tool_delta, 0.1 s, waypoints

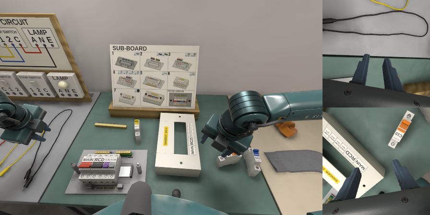R 168 406 255, -2 98 21, 80 14 -59, 61. L -417 420 315, -15 94 32, 12 -30 94, 27. Base. Head -7 43. Camera 543, 0 68 73, 100 0 0

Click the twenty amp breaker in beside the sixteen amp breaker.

R544552500483505551500 L500501499 B500500500 E500500
